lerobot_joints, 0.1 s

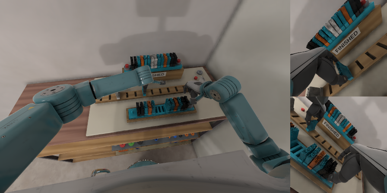R joints 6 33 -7 131 22 -87 26, 419 -277 895, 0 0 -100, 100 0 0, 40, tips 15 9 124, 15 84 126, 6 44 69. L joints 71 -2 -87 69 28 -74 79, 548 -67 863, 0 0 -100, -100 0 0, 29, tips 15 -16 124, 15 -76 125, 6 -44 70. Torso joints 326. Base. Camera 131 -11 1370, 56 -9 -82, -15 -99 0
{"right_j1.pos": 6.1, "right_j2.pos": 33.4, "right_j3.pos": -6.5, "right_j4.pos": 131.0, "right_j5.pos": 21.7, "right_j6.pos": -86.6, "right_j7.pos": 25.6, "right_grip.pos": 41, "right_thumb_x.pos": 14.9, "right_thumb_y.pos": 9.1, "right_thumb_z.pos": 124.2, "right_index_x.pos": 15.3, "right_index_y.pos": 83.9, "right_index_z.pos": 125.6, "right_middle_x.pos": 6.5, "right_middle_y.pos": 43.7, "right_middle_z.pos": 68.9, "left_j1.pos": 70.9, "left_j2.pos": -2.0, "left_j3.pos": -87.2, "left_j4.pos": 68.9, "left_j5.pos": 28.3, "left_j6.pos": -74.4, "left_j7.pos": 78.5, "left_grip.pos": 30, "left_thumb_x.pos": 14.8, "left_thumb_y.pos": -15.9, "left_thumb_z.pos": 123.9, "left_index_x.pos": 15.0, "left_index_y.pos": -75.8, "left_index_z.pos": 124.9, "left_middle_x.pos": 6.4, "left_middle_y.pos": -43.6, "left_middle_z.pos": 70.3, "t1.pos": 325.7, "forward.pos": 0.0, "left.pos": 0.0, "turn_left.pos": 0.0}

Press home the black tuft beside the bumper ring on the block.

{"right_j1.pos": 11.5, "right_j2.pos": 32.8, "right_j3.pos": -8.0, "right_j4.pos": 126.9, "right_j5.pos": 22.8, "right_j6.pos": -87.6, "right_j7.pos": 24.6, "right_grip.pos": 41, "right_thumb_x.pos": 15.0, "right_thumb_y.pos": 9.3, "right_thumb_z.pos": 124.2, "right_index_x.pos": 15.3, "right_index_y.pos": 84.4, "right_index_z.pos": 125.6, "right_middle_x.pos": 6.5, "right_middle_y.pos": 43.7, "right_middle_z.pos": 73.9, "left_j1.pos": 70.7, "left_j2.pos": -1.8, "left_j3.pos": -87.3, "left_j4.pos": 69.1, "left_j5.pos": 28.3, "left_j6.pos": -74.4, "left_j7.pos": 78.6, "left_grip.pos": 15, "left_thumb_x.pos": 16.8, "left_thumb_y.pos": -31.6, "left_thumb_z.pos": 121.9, "left_index_x.pos": 17.2, "left_index_y.pos": -61.1, "left_index_z.pos": 122.8, "left_middle_x.pos": 6.4, "left_middle_y.pos": -43.6, "left_middle_z.pos": 67.3, "t1.pos": 325.3, "forward.pos": 0.0, "left.pos": -0.1, "turn_left.pos": 0.0}
